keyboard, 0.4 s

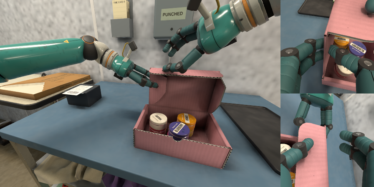R 79 31 314, -56 52 65, 22 -66 72, 43, tips 0 -32 146, 12 28 146, -12 28 146. L 47 116 348, 88 47 -10, -11 0 -99, 0, tips 0 9 143, 12 -7 145, -12 -8 145. Base. Head 16 23. Camera 265, 0 40 92, 100 0 0

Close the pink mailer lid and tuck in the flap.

R> f1 z3 thumb 0 4 0 L> a1 s1 thumb 0 22 12 index 0 -23 13 middle 0 -26 15
